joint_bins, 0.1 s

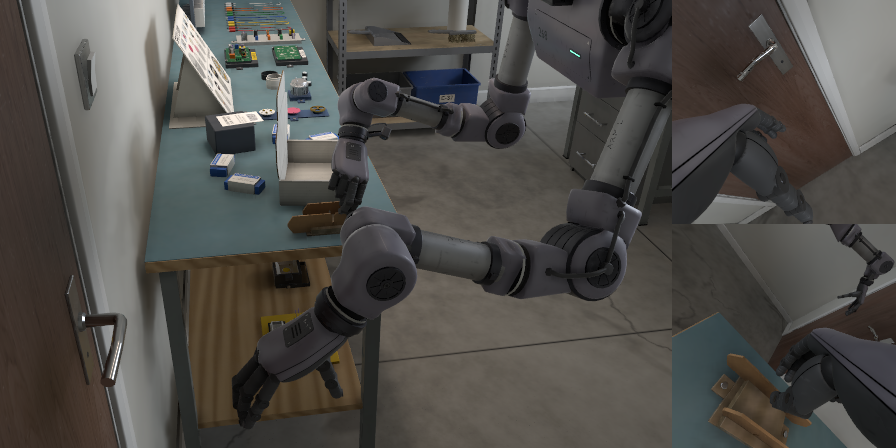R joints -4 9 115 45 -91 -85, 408 -204 65, 31 0 -95, 0 100 0, 22, tips 15 28 124, 22 65 125, 5 65 125, -11 40 66, -27 38 60. L joints 23 23 87 24 -73 -1, 592 425 146, 0 0 -100, -100 0 0, 96, tips 15 12 123, 26 -105 124, 5 -106 125, -16 -106 122, -40 -102 103. Torso joints 523. Base. Camera 643 1061 771, -14 -85 -51, -99 17 0

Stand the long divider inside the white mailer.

128 127 124 127 131 125 59 128 128 128 128 128 128 128 128 128 128 128 128 128 128 128 128 128 128 128 128 128 255 128 128 128 128 128 128 128 128 128 128 128 128 128 128 128 128 128 128 128
